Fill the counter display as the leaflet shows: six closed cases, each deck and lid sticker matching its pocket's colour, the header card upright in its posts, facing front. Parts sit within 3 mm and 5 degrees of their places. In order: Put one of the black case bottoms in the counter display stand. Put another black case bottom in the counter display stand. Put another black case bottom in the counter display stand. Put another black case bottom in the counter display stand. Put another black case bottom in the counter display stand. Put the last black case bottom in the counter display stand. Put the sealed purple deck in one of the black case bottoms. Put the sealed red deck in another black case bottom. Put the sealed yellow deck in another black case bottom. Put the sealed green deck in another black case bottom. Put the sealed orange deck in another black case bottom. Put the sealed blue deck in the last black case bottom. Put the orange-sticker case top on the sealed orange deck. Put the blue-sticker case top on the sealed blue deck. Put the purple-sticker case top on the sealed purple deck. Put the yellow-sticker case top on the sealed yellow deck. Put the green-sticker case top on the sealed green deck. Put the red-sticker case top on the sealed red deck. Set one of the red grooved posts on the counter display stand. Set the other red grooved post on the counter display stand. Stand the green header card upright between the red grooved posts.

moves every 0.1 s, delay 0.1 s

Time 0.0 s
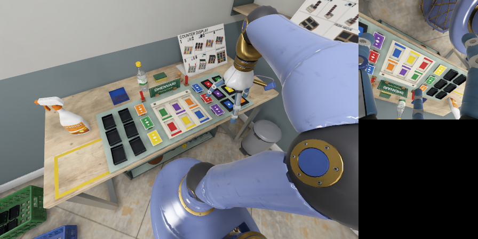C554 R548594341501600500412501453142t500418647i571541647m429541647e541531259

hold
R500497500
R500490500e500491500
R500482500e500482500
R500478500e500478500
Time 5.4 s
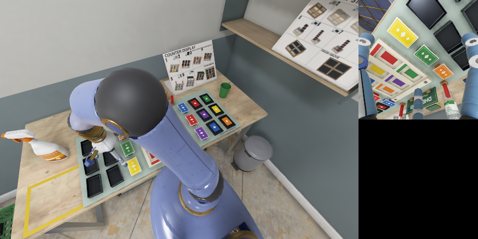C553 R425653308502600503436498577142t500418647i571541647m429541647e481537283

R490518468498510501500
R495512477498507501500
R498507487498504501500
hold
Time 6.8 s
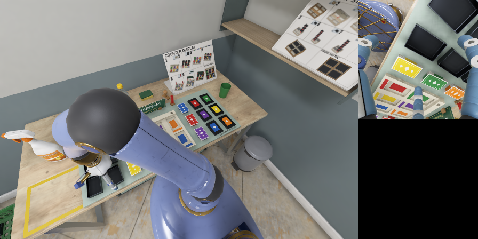C554 R422666298501600500446500584125t500429647i561535647m439535647e473542280

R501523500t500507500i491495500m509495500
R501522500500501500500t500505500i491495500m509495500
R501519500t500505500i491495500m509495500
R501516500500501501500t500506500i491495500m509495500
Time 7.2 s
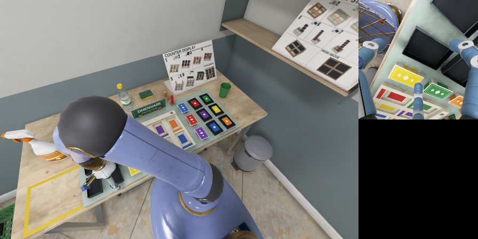C554 R422675298501600501447500585107t500436647i552530647m448530647e467546281

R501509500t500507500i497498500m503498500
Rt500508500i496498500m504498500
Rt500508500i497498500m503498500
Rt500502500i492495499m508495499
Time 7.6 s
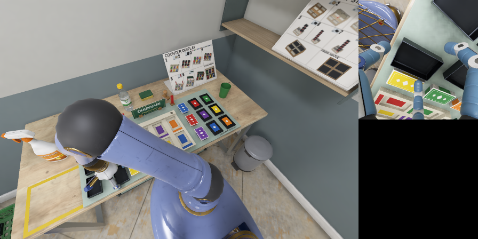C553 R423677298500600501448500585092t500445647i546527647m454527647e466547282

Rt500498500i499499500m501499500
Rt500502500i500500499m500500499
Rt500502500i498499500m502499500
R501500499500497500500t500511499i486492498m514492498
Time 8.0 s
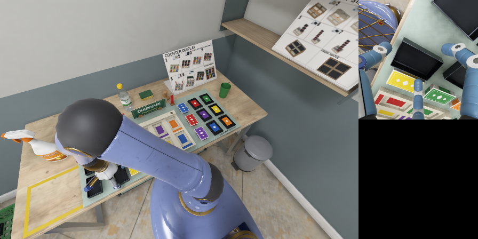C553 R423677298500600501448500585087t500447647i544525646m456525646e466547282

R502500498500493500500t500502499i501501500m499501500
R504500498500489500500
R505500498500486500500
R504499498500485500500
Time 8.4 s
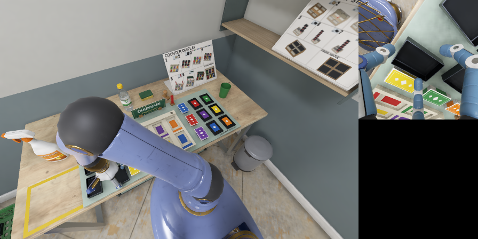C554 R424677297500600501433500574085t500449646i544525646m456525646e467547283

R504499498499485500500
R505500498499484499500
R506500498500484499500
R505500498500485500500
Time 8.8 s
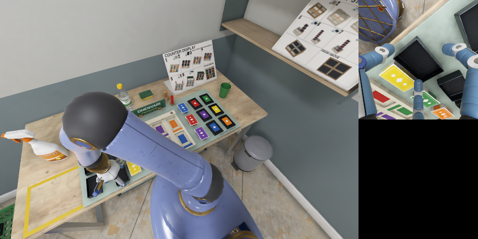C553 R426677296501600501417501556086t500449646i544526646m456526646e468546285

R504500498500487500500
R503500498500490500500
R502500498500494500500
R501499500500497500500
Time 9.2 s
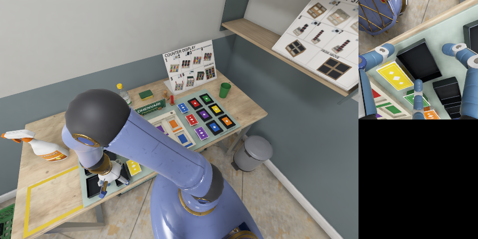C553 R427678295501600501411500545086t500449646i544526646m456526646e469545285

hold
hold
hold
R497498499500503500500
R493497497500505500500
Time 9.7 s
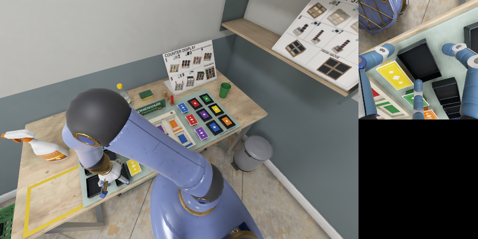C554 R427677295501600501410501544086t500449646i544526646m456526646e469545285

R487498495500509500500
R482499494500513500500
R478500493500515500500
R477500492500517500500
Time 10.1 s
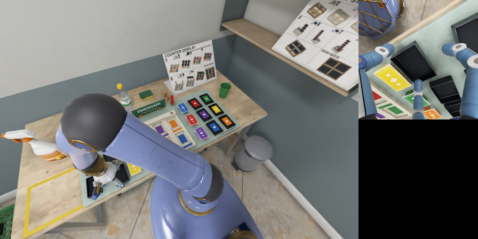C554 R419676292501600501420501561086t500449646i544526646m456526646e465548282

R476500492500517500500
R476500492500517501500
R477500492500517501500
R477500492500516500500
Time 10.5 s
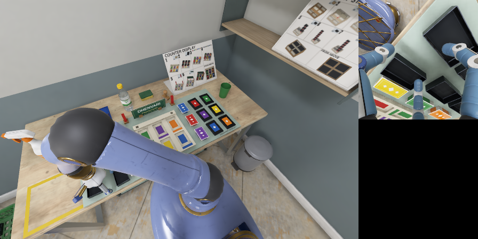C554 R409676289501600500439501580086t500449646i544526646m456526646e460552278

R478500493500515500500
R481501493500514501500
R487502495500510501500
R492503497500506500500
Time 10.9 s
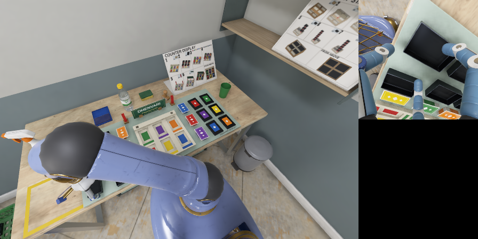C553 R401677286501600500457501590086t500449646i544526646m456526646e456556274

R496502499
hold
hold
hold
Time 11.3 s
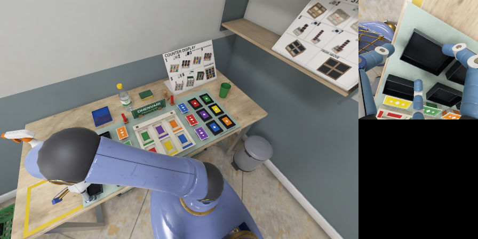C553 R400678285501600500458501591086t500449646i544526646m456526646e455557274

R496503501
R492507501501499501500
R494509501
R498509501500499500500
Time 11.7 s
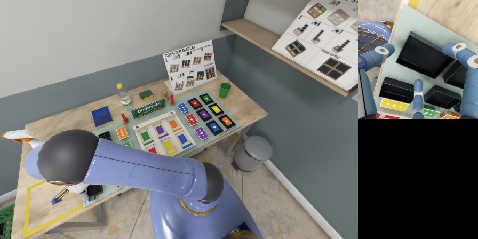C553 R397681286501600501457500590086t500449646i544526646m456526646e454560274

R499509500
R499509500
hold
hold
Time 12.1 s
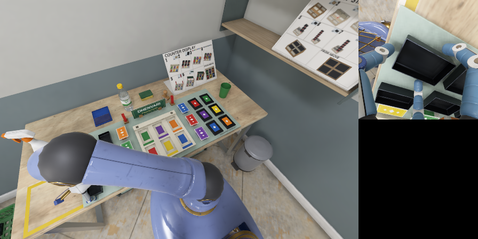C553 R397684286501600500457500590086t500449646i544526646m456526646e452562274

hold
Rt500506500i495497500m505497500
Rt500512500i490494500m510494500
Rt500512500i489494500m511494500
Rt500501500i498499500m502499500
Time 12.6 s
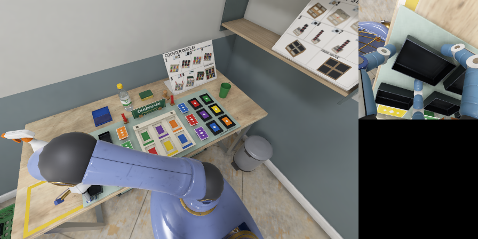C554 R397684286501600500457500590073t500457646i539523646m461523646e452562274

Rt500502499i495497499m505497499
hold
Rt500505500i494497499m506497499
Rt500504500
hold
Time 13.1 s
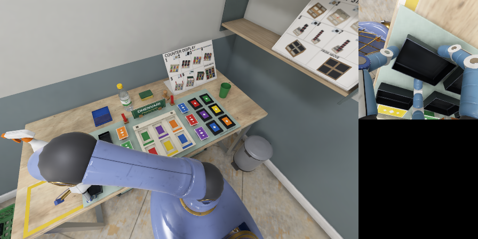C553 R397684286501600500457500590071t500457646i538522646m462522646e452562274

hold
R500499500
R501496500
R502487502
R503479504
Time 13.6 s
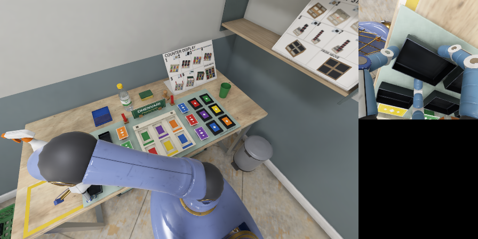C553 R398680286501600500457500590071t500457646i538522646m462522646e453560274

R507478509
R512482515
R519490524
R525496532500499499500
